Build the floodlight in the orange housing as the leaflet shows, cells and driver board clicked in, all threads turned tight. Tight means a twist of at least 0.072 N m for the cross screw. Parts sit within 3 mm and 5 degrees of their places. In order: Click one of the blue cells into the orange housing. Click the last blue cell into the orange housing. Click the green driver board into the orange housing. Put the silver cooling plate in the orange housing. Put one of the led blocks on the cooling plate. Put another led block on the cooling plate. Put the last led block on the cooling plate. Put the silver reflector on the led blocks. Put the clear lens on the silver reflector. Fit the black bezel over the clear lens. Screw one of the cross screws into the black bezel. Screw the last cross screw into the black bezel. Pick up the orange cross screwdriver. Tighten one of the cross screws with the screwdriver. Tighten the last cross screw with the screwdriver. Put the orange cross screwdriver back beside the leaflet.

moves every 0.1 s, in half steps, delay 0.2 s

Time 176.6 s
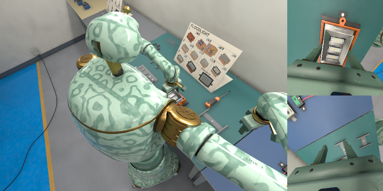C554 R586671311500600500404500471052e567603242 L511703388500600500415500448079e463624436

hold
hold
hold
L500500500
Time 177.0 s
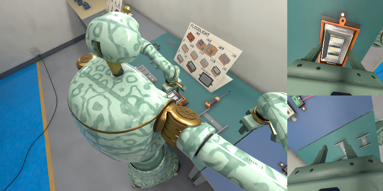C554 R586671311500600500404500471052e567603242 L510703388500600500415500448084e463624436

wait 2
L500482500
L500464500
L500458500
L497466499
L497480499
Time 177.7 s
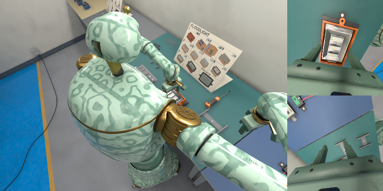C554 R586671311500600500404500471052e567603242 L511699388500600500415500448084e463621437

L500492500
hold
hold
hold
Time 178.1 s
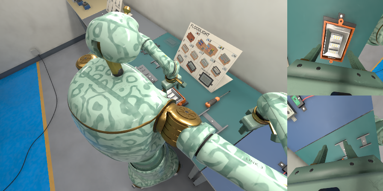C554 R586671311500600500404500471052e567603242 L510695388500600500415500448084e463618438

B499504496
B498510488
B498516480
B497523472
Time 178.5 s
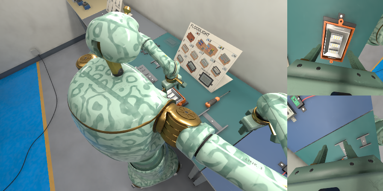C554 R585672311500600500404500472052e566603242 L510695388500600500414500449084e463618438

B496530465
B495535458
B495541450
B495546445
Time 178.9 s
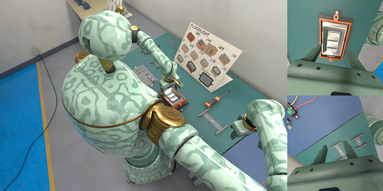C554 R576671306500600500402500479052e551603239 L507695388500600500411500455084e464618442

B494550440
B494553437
B494557433
B494559430
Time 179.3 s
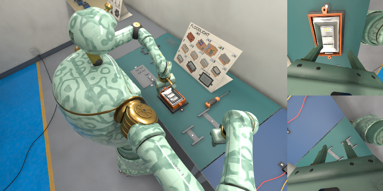C554 R555671298500600500400500496052e519603235 L501695390500600500404500471084e467618450

B494560429
B494559429
B494558431
B494557432
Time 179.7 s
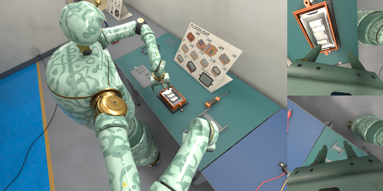C554 R523671292500600500402500520052e479603239 L492695395500600500400500494084e473618460

B494555434
B494551439
B494547444
B495542450
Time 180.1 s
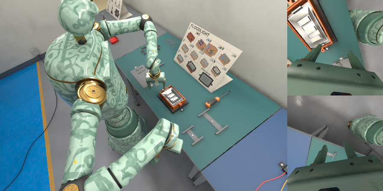C554 R495671294500600500408500539052e441603251 L486695401500600500401500515084e481618468

B495538455
B496532462
B497525470
B497519477
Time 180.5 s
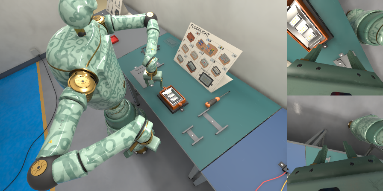C554 R476671299500600500415500552052e414603265 L483695405500600500404500529084e488618473

B498512485
B499505494
hold
hold
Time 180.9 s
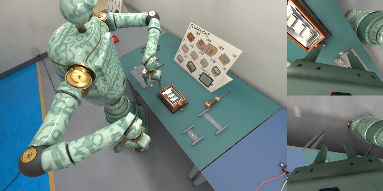C554 R468671301500600500418500558052e402603273 L482695407500600500406500535084e492618475

hold
hold
L507500526500496500474
L516500551500490500500
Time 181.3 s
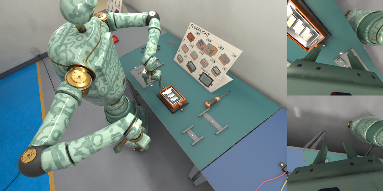C554 R468671301500600500418500558052e402603273 L482695407500600500406500535084e492618475

L522498575500486500500
L527500592500484500500
L528500599500482500500
L529500600500480500500
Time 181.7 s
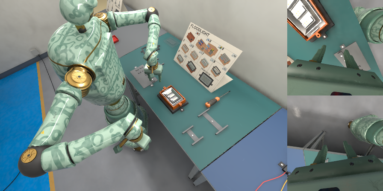C554 R468671301500600500418500557052e402603273 L486695420500600500404500527058e491617486

L531500599500482500500
L531500599500482500500
L530498602502480499500
L529498600503482501500
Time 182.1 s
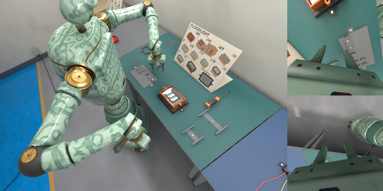C554 R468671301500600500418500557052e402603273 L491695439500600499401500515058e484616507

L529500600501482502500
L530500598500480500500
L528500599502482499500
L529500600502482499500
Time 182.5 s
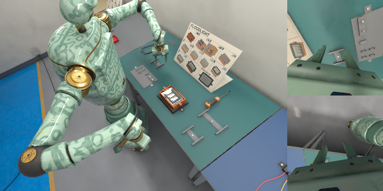C554 R468671301500600500418500557052e402603273 L499695463500600500400500499058e472614524

L529500600500482500500
L531498599500480500500
L531498599500480500500
L529498600502482499500
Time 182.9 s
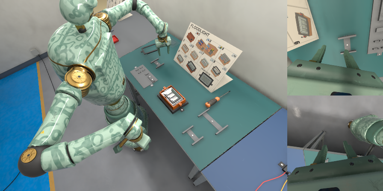C554 R468671301500600500418500557052e402603273 L504695483500600500401500487058e461614534

L529500600502482499500
L531500599500480500500
L530498598500480500500
L528498599502482499500e493496504
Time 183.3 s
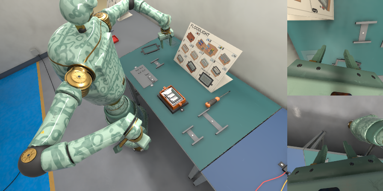C554 R468671301500600500418500557052e402603273 L512695507500600500404500471058e453614539

L530498598501482497500e500496500
L530500598501482497500
L528508594502482499500
L527518588502484499500
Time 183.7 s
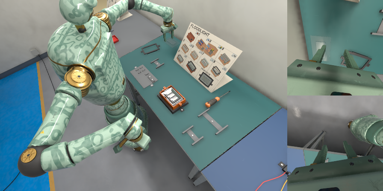C554 R468671301500600500418500557052e402603273 L518695529500600499410500457058e452614540

L523536567502488499500
L515554544502492499500
L508558523502494499500
L504550507
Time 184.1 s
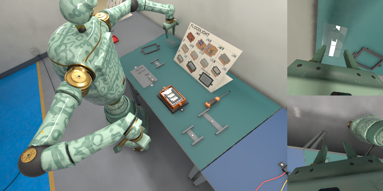C554 R468671301500600500418500557052e402603273 L523701546500600500415500448058e456617537

L502530499
hold
hold
hold
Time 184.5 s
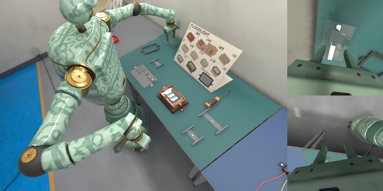C554 R468671301500600500418500557052e402603273 L524710548500600500416500446058e461623533

L503510494500502500500
L506522490
L503528494
L501526497
